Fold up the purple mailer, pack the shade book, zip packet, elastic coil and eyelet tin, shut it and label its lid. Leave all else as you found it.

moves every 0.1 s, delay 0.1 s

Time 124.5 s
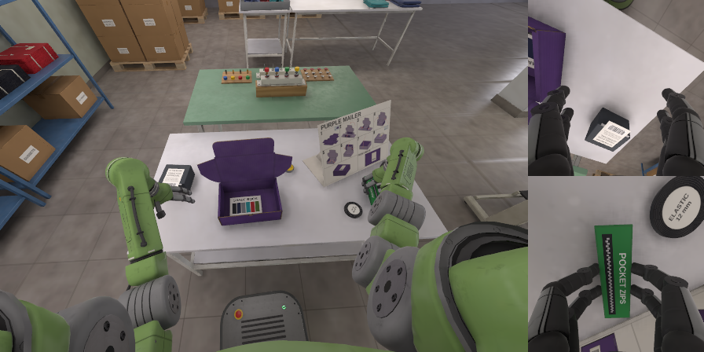C553 R622678368500600501401500511039t519472646i518527645m482527646r482472646e580608302 L413654334499599517412507454126t518574647i518426647m482426647r482574647e441615255 E493553

R482458497500508501500
R467469495499511501500
R453483494499513501500
R446494493499514501500
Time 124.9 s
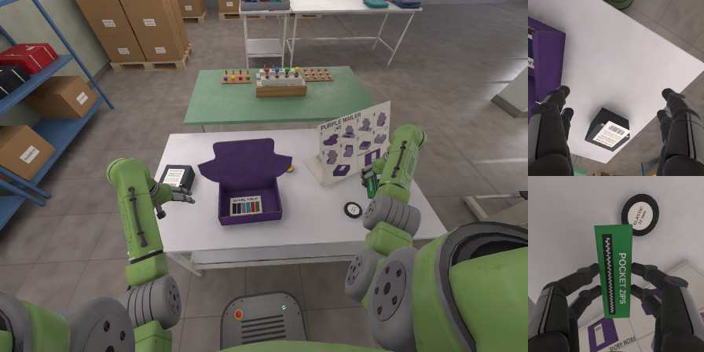C553 R609664366500600501404500526039t519472646i518527645m482527646r482472646e572607298 L413655334499599517412507454126t518574647i518426647m482426647r482574647e441615255 E493553

R445497493499515501500
R445498493499515501500
R446499493499514501500
R446499493500514501500
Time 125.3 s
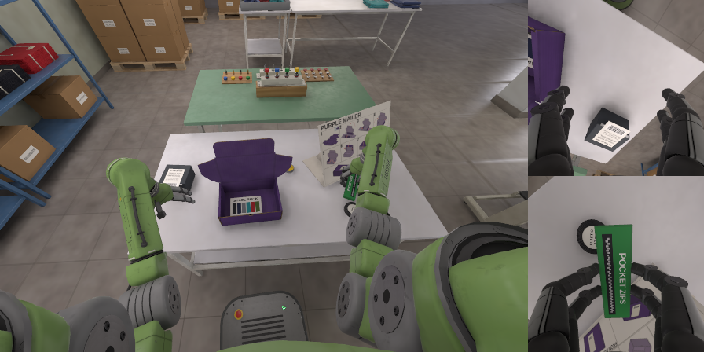C553 R589663364500600501410500544039t519472646i518527645m482527646r482472646e563609292 L414655334499599517412507454126t518574647i518426647m482426647r482574647e442615255 E493553

R445499493500514501500
R445499493499514501500e480501489
R445499493499514501500e481502491
R445499493500515501500e482499491 Le499504502
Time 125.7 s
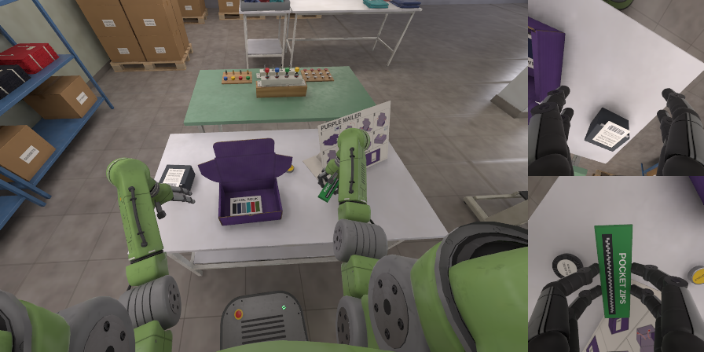C553 R566663362501600501421500562039t519472646i518527645m482527646r482472646e554610286 L414655334499599517412507454126t518574647i518426647m482426647r482574647e442615255 E493553

R445499493500515501500
R445499493499514501500
R446499493499514501500
R446499493500514501500
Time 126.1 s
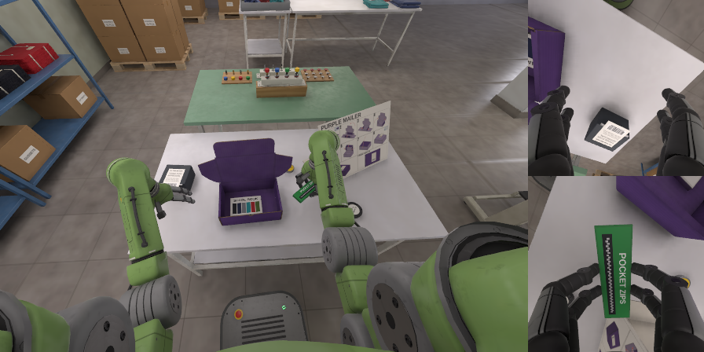C553 R543663359501600501436500577039t519472646i518527645m482527646r482472646e546609282 L414655334499599517412507454126t518574647i518426647m482426647r482574647e441616255 E493553

R446499493500514501500
R446498493500514502500
R446498493500514502500
R447499493500514501500
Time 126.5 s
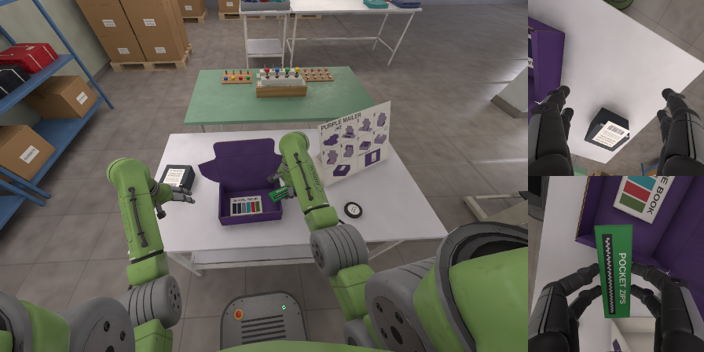C553 R519662356500600501454499589039t519472646i518527645m482527646r482472646e539606281 L414655334499599517412507454126t518574647i518426647m482426647r482574647e442616255 E493553

R447499493500514501500
R447498493500514501500
R447499493500514501500
R451504494500513501500e478499509 Le500499501
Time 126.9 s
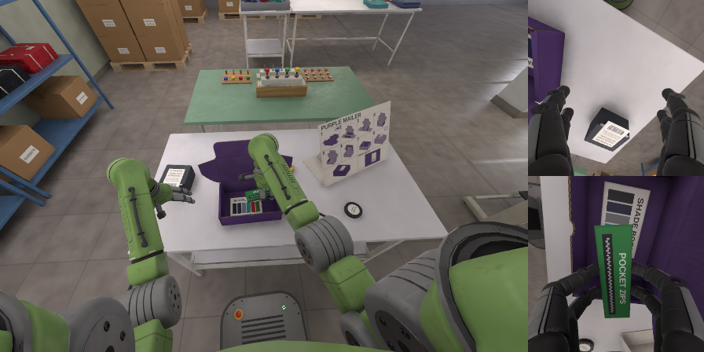C553 R496662354500600501474500597039t519472646i518527645m482527646r482472646e531603283 L414655334499599517412507454126t518574647i518426647m482426647r482574647e442616255 E493553

R457511495500512501500
R474521496500507501500
R490530498501503501500
R500535499
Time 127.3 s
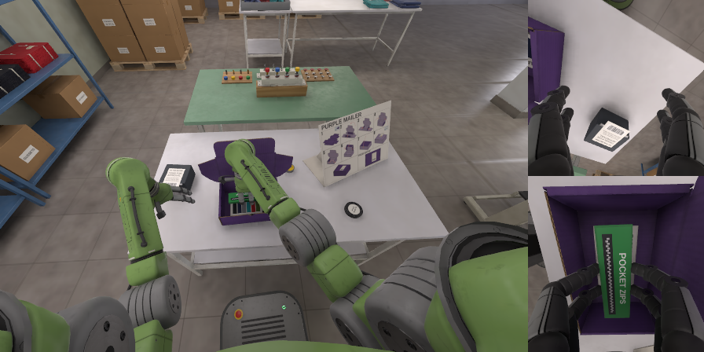C553 R481669352501600500488500599039t519472646i518527645m482527646r482472646e523603287 L414655334499599517412507454126t518574647i518426647m482426647r482574647e442616255 E493553

R502534500
R503525500
R502515500
R501509500
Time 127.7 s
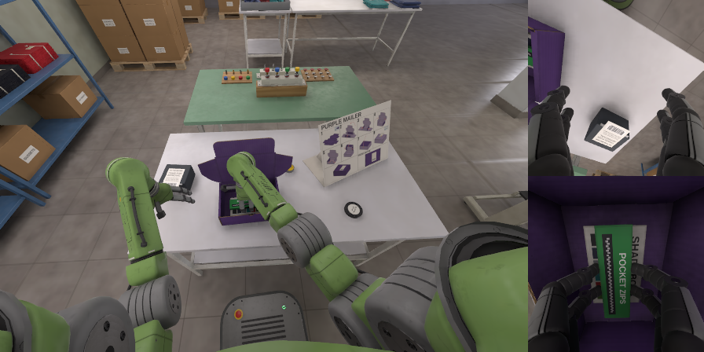C553 R481681352500600501489499599039t519472646i518527645m482527646r482472646e522608287 L414654334499599517412507454126t518574647i518426647m482426647r482574647e442616255 E493553

R501505499
R502502499
hold
hold
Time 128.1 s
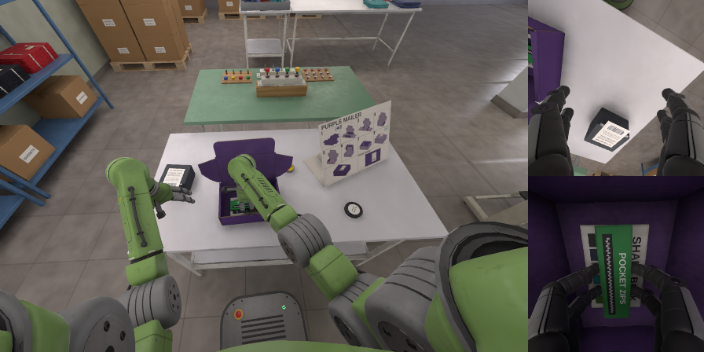C553 R481683352500600501489499599039t519472646i518527645m482527646r482472646e523609287 L414654334499599517412507454126t518574647i518426647m482426647r482574647e442616255 E493553

hold
Rt500507499i500490498m500489498r500511498
Rt500501500i500499500m500499500r500501500
Rt500499500i500501500m500501500r500499500
Rt500499500i500501500m500501500r500499500
Rt500498500i500501500m500501500r500498500
Rt500497500i500502500m500502500r500497500
Rt500497500i500503500m500503500r500496500
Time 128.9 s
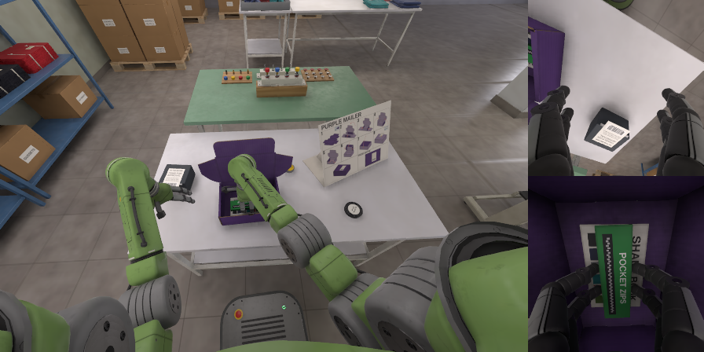C553 R481683352500600501489499599044t519469646i518530646m482530646r482470646e523609287 L414654334499599517412507454126t518574647i518426647m482426647r482574647e442616255 E493553

Rr500496500
Rr500496500
hold
R500496499
R500490499
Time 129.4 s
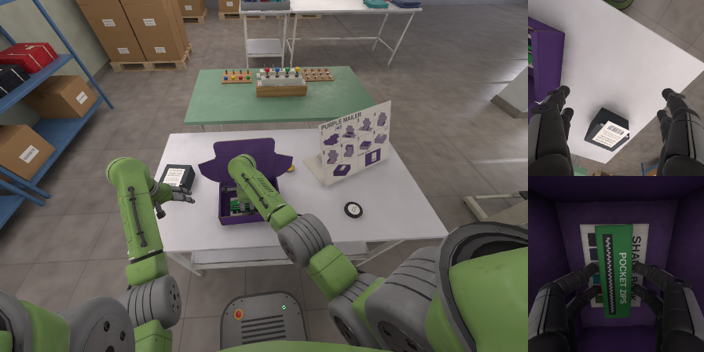C553 R481683352500600501489499599049t519467646i518532646m482532646r482467646e523609287 L414654334499599517412507454126t518574647i518426647m482426647r482574647e442616255 E493553

R501479499i500501500m500501500
R501467499t500499500i500502500m500502500
R501460499r500500501
R501457499i500502501
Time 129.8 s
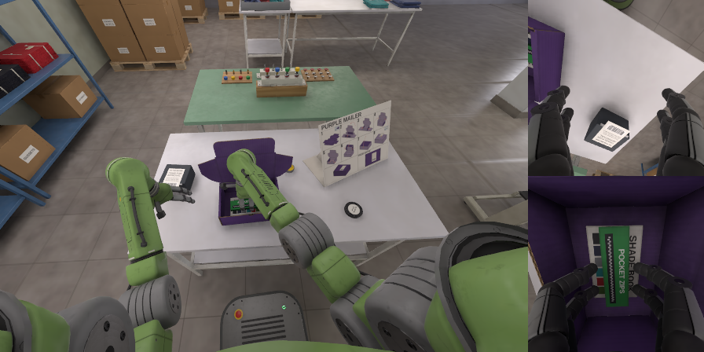C553 R481675352499600501488499599050t519467646i518533646m482533646r482466646e523606286 L414654334499599517412507454126t518574647i518426647m482426647r482574647e442616255 E493553

R501465499t500499501r500500501
R501482499
hold
hold
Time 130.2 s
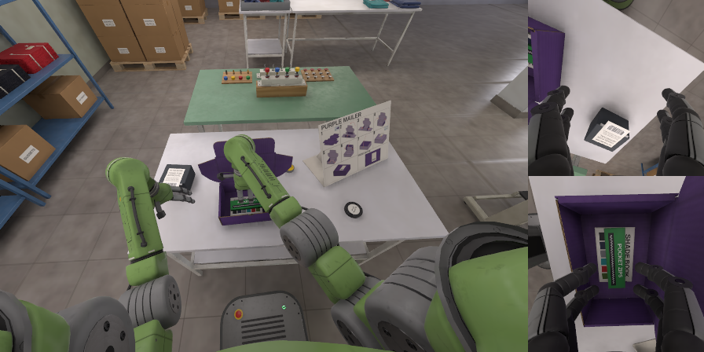C553 R481661352499600501489499599054t519465647i518535647m482534646r482465647e523600286 L414654334499599517412507454126t518574647i518426647m482426647r482574647e442616255 E493553

R523502498t500498500i500502500m500503501r500498500
R546503497t500492500i500508500m500509501r500492500
R556504496t500487500i500513500m500514501r500486500
R556504497500499500500t500483500i500517500m500517500r500483500
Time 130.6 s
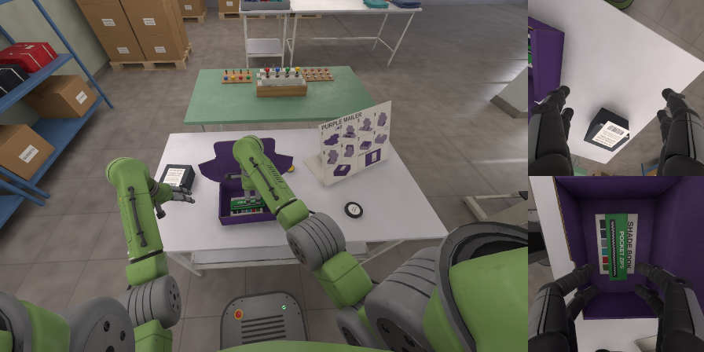C553 R491662351500600501488499599058t519463647i518537647m482537647r482463647e529602283 L414655334500599517412507454126t518574647i518426647m482426647r482574647e442616255 E493553

R555505497
R554505497
R554505497
R555504497
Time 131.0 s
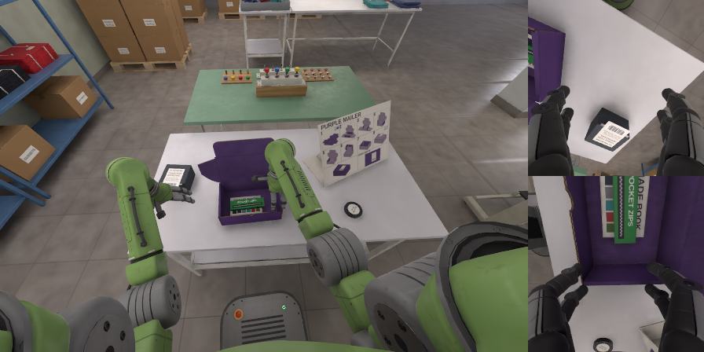C553 R513664351499600501488499599091t519446647i518553647m482553647r482447647e538604277 L414654334499599517412507454126t518574647i518426647m482426647r482574647e441616255 E493553

R555504497
R554504497
R554505496500499499500
R554505496
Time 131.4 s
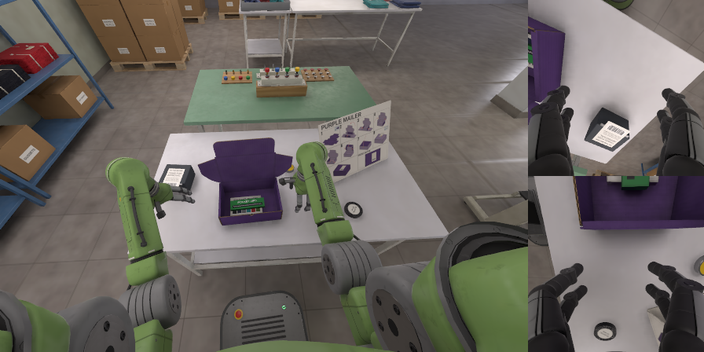C553 R537666350499600501488499599092t519446647i518554647m482554647r482446647e545606272 L414654334500599517412507454126t518574647i518426647m482426647r482574647e442616255 E493553

R554505497
R554504497
R554504497
R554504497
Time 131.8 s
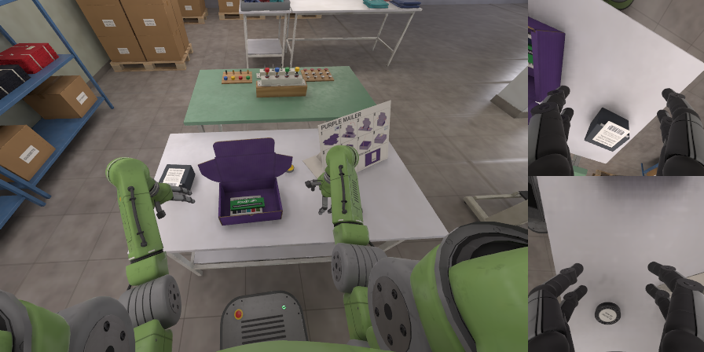C553 R561669349499600501487499599092t519446647i518554647m482554647r482446647e550608272 L414654334499599517412507454126t518574647i518426647m482426647r482574647e441616255 E493553

R554504497
R554504497500499499500
R553504498
R550503498
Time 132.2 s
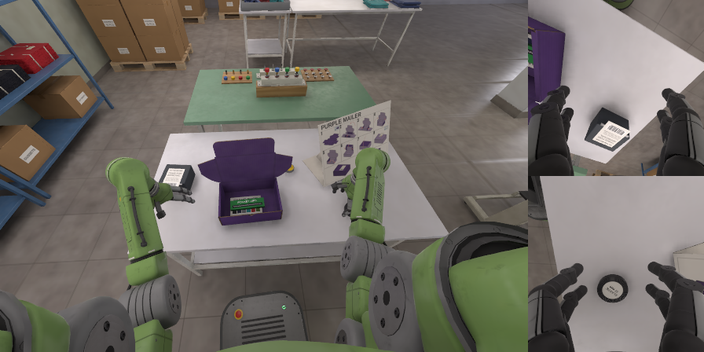C553 R584671347499600501486499599092t519446647i518554647m482554647r482446647e556609275 L414654334499599517412507454126t518574647i518426647m482426647r482574647e441616255 E493553

R531502498
R511500499
hold
hold
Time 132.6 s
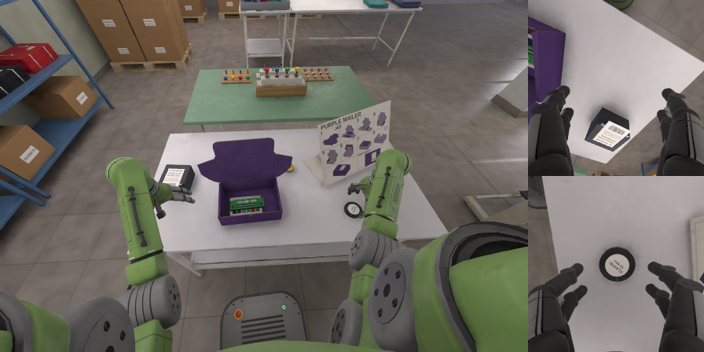C553 R598672347499600501486499599092t519446647i518554647m482554647r482446647e561609278 L413654334499599517412507454126t518574647i518426647m482426647r482574647e441616255 E493553

hold
Re499521500
R499500500
R498500500
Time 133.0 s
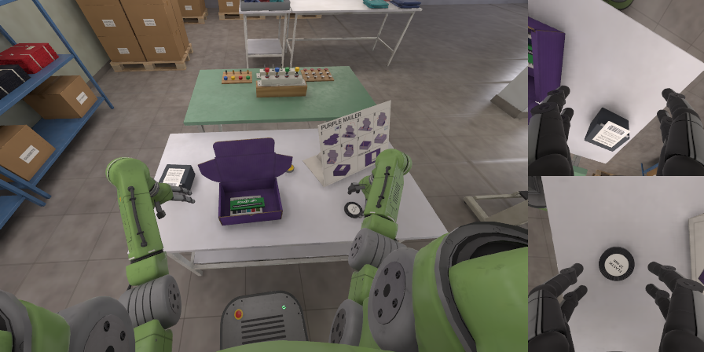C553 R598672347500600501486499599092t519446647i518554647m482554647r482446647e562609278 L414654334499599517412507454126t518574647i518426647m482426647r482574647e441616255 E493553

hold
hold
hold
R499511499
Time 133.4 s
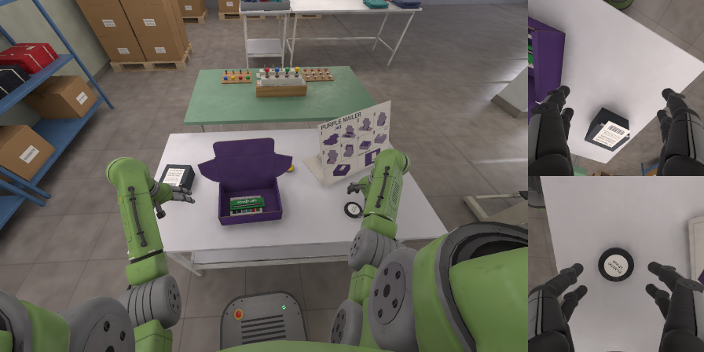C553 R597672347500600501486499599092t519446647i518554647m482554647r482446647e561609278 L414654334499599517412507454126t518574647i518426647m482426647r482574647e441616255 E493553

R498524500
R498529500
R498527500t500505500i500498500m500498500r500502500
R499521499i500496500m500496500r500504500
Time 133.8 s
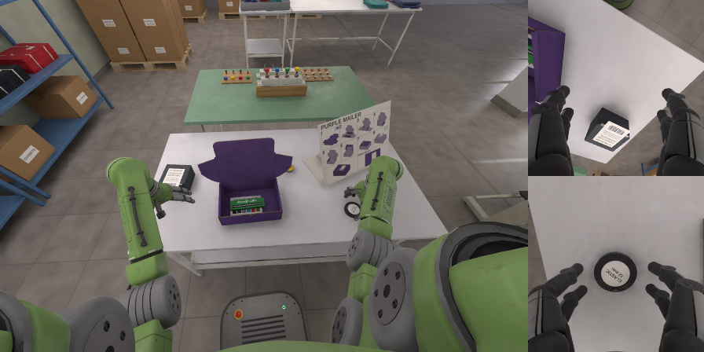C553 R597682347499600500486500599092t519446647i518554647m482554647r482446647e561613279 L414654334499599517412507454126t518574647i518426647m482426647r482574647e441616255 E493553

R499514499t500506500i500496500
R499508499t500502500i500496500m500496500r500504500
R499504499i500496500m500496500r500504500
Rt500501500i500495500m500496500r500505500
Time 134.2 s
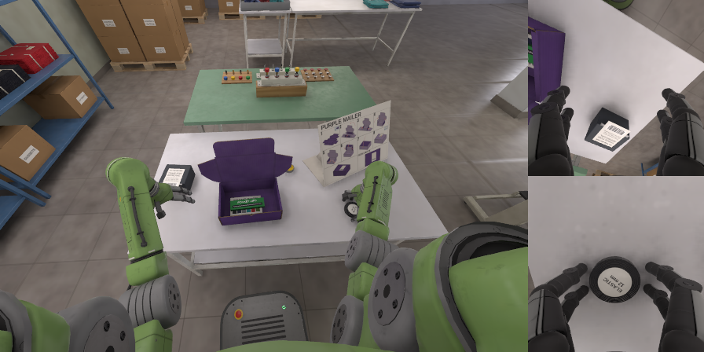C553 R597687348500600501486499599082t519452647i518549647m482550647r482449646e562615279 L414654334499599517412507454126t518574647i518426647m482426647r482574647e441616255 E493553

Ri500495500m500495500
Rt500503499i500495500m500495500r500506500
R500503498i500495500m500495500
Rt500503500i500495500m500495500r500506501
Rt500502500i500495500m500495500r500506501
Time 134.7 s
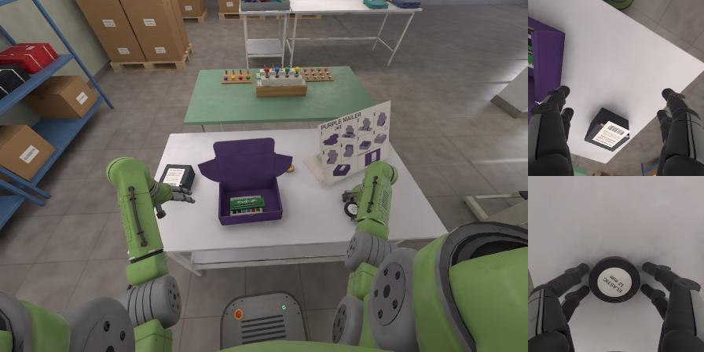C553 R597687348500600501486499599075t519454646i518545646m482546647r482450646e562615279 L414654334499599517412507454126t518574647i518426647m482426647r482574647e442616255 E493553

Rt500503500i500495500m500495500r500506501
Rt500503500i500495500m500495500
Rt500505500i500495500m500495500
Rt500505500i500495500m500495500
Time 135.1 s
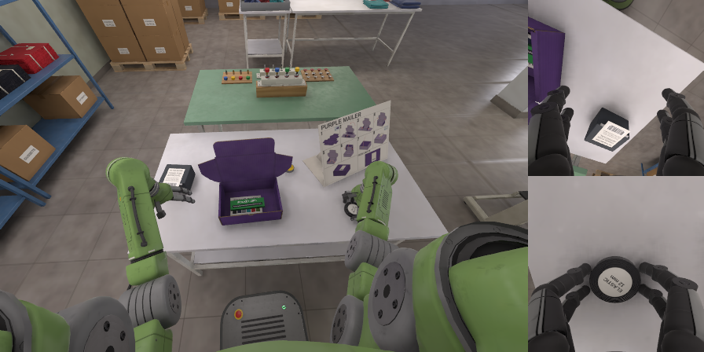C553 R597687348500600501486499599067t519458646i518541646m482541647r482451646e562615280 L414654334499599517412507454126t518574647i518426647m482426647r482574647e442616256 E493553

Rt500505500i500495500m500495500
Rt500499500i500495500m500499500r500501500
Ri500495500
Ri500495500
Ri500495500
Ri500495500
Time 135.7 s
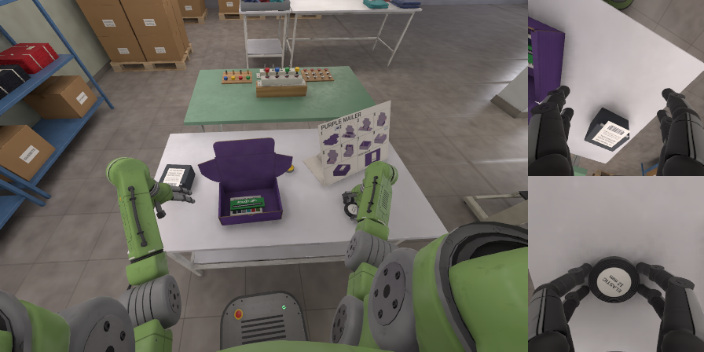C553 R597687348500600501486499599061t519458646i518536647m482540647r482450646e562615279 L414654334499599517412507454126t518574647i518426647m482426647r482574647e442616255 E493553

Rt500501500i500499500m500498500r500503501
Rt500508500i500490499m500489499r500513501
Rt500515498i500481496m500480497r500522499
Rt500518497i500475494m500475495r500528497
Rt499519496i500479494m500478495r500524497
Rt499518497i500480495r500523498
hold
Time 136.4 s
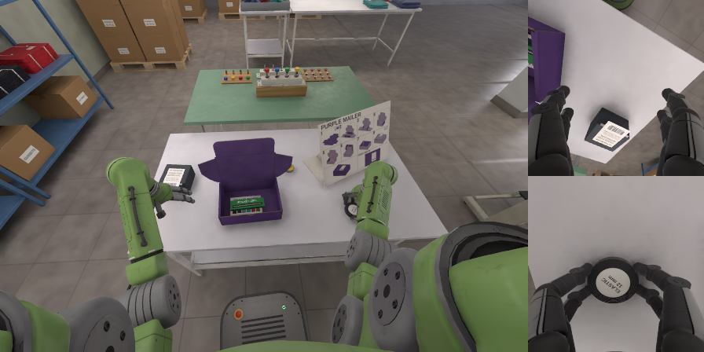C553 R597687348500600501486500599056t519460646i518532646m482536646r482455646e562615280 L414654334499599517412507454126t518574647i518426647m482426647r482574647e442616256 E493553

hold
R499491499
R499479499
R500470499
R499466498
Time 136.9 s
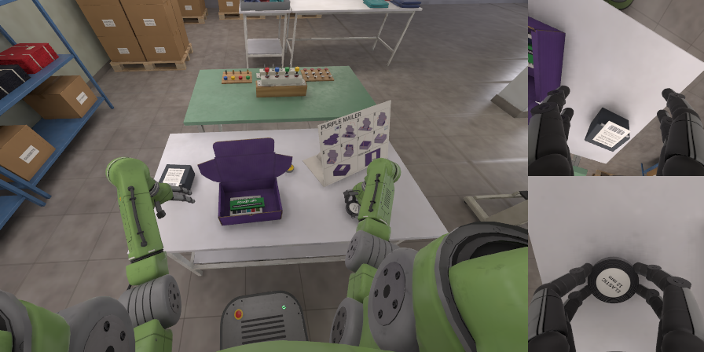C553 R596682347500600501486499599056t519460646i518532646m482536646r482455646e561614278 L413654334499599517412507454126t518574647i518426647m482426647r482574647e441616255 E493553

R492461498
R482459499e494488498
R466470500e488498495
R453484501
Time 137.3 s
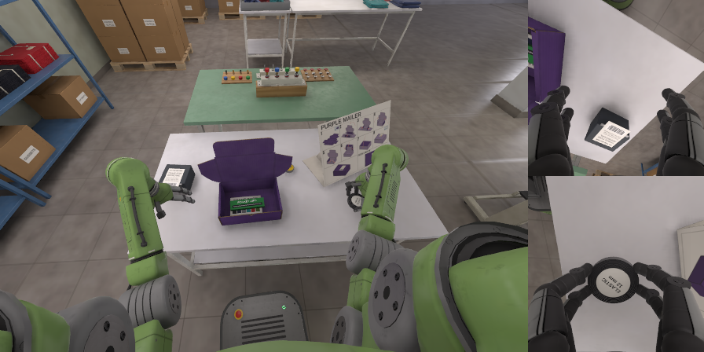C553 R589664348500600502486498599056t519460646i518532646m482536646r482455646e558608276 L414654334499599517412507454126t518574647i518426647m482426647r482574647e441615255 E493553

R447494501
R445497501499501501500
R445499501
R445499501
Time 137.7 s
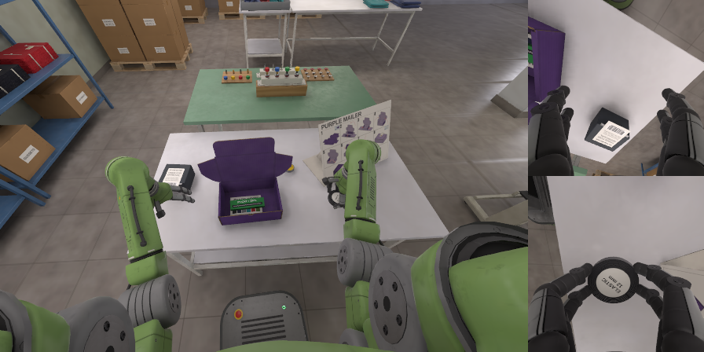C553 R566662348500600501487499599056t519460646i518532646m482536646r482455646e551607272 L414654334499599517412507454126t518574647i518426647m482426647r482574647e441615255 E493553

R445499500
R445499500
R445499501
R445499501
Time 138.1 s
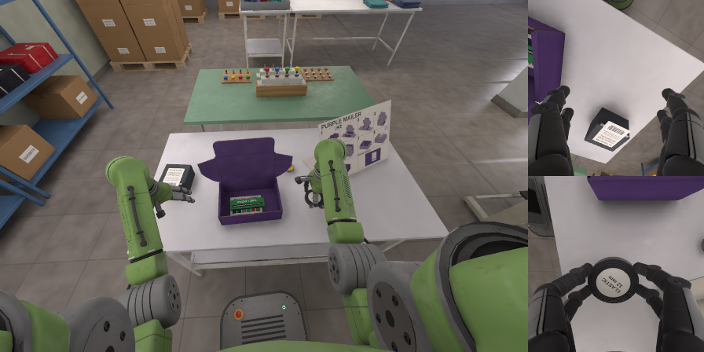C553 R545662349500600500487500599056t519460646i518532646m482536646r482455646e547606271 L414654334499599517412507454126t518574647i518426647m482426647r482574647e441615255 E493553

R445499501500501501500
R445499501
R446498501
R446498501
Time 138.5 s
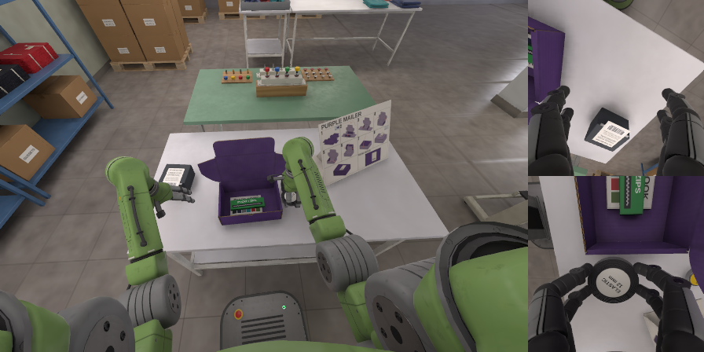C553 R521662350500600500488500599056t519460646i518532646m482536646r482455646e541604274 L414654334499599517412507454126t518574647i518426647m482426647r482574647e442615255 E493553

R446498501
R446498501
R446499501
R446499501
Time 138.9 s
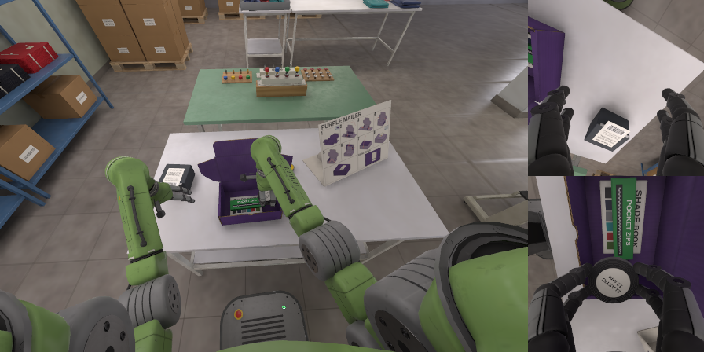C553 R498661350500600500487500599056t519460646i518532646m482536646r482455646e533602280 L414654334499599517412507454126t518574647i518426647m482426647r482574647e442615255 E493553

R446499501501501501500
R449501501
R463512500
R478525500
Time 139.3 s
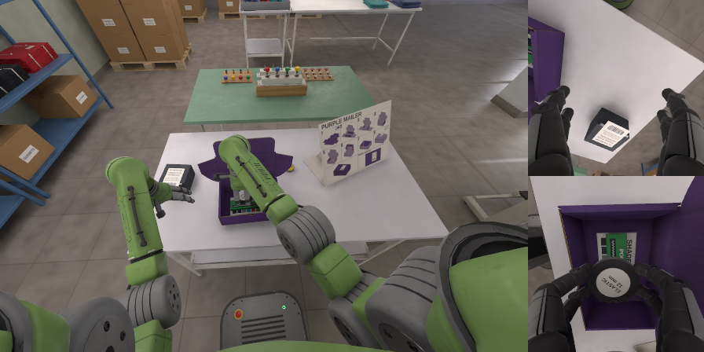C553 R476662351500600501488500599056t519460646i518532646m482536646r482455646e521599287 L414654334499599517412507454126t518574647i518426647m482426647r482574647e442615255 E493553

R491533500
R498533500
R502525500
R502516500
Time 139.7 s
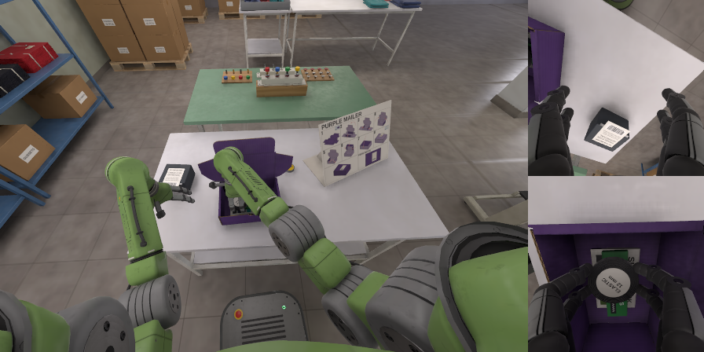C553 R471677351500600500488500599056t519460646i518532646m482536646r482455646e517604289 L414654334499599517412507454126t518574647i518426647m482426647r482574647e442615255 E493553

R502509499
R501505499
R501502499
hold
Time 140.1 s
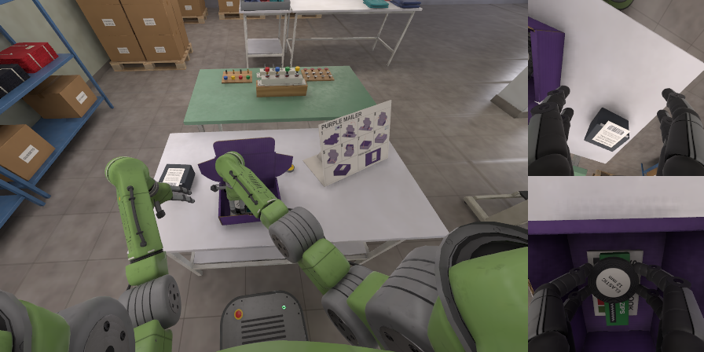C553 R471680351500600501488499599056t519460646i518532646m482536646r482455646e517605289 L414654334499599517412507454126t518574647i518426647m482426647r482574647e442615255 E493553

hold
Re500520500
hold
R502500499
R503500499
hold
Re500520500
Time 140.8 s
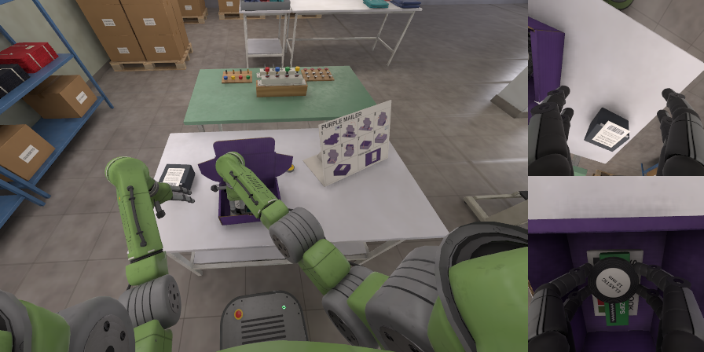C553 R472680351500600501488499599056t519460646i518532646m482536646r482455646e518605289 L414654334499599517412507454126t518574647i518426647m482426647r482574647e442615255 E493553

Re500521500
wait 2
Rt500513498i500485497m500483497r500516498
Rt500504500i500495500m500494500r500506500
Rt500499500i500501500m500501500r500499500
Rt500499500m500501500r500499500
Rt500498500i500501500m500501500r500498500
Rt500498500i500502500m500502500r500498500
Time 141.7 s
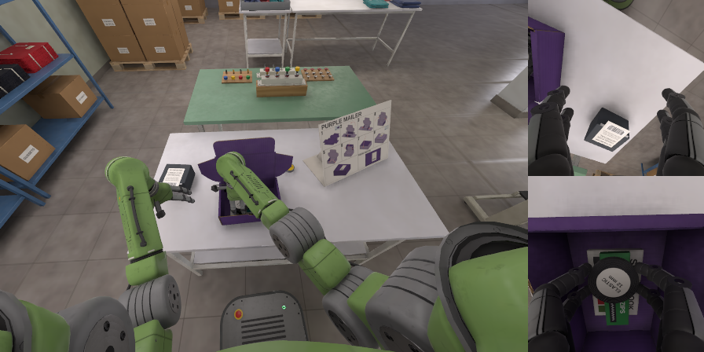C553 R472680351500600501488499599061t519458647i518534646m482539647r482453646e518605289 L414654334499599517412507454126t518574647i518426647m482426647r482574647e442615255 E493553

Rt500494500i500507500m500507500r500495500
Rt499493500i500516500m500510500r500493500
Rt499496500i500513500m500508500r500496500
Ri500507500r500499500
R500498499r500503500
